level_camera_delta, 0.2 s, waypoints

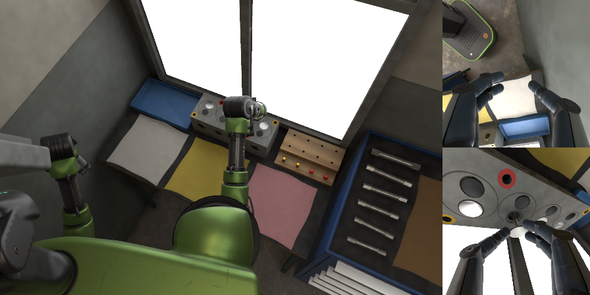R 17 1094 667, -19 88 44, -98 -18 -6, 21, tips 0 -18 145, 12 18 146, -12 21 146. L -561 1033 462, 0 100 0, -69 0 72, 40, tips 0 29 146, 12 -28 147, -12 -28 147. Base. Camera 1247, -6 90 44, 100 7 0

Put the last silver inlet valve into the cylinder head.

R500507500500500500485t500505499i500497499m500492497 L500500500500500500499t500500500i500500500m500500500 B500500500
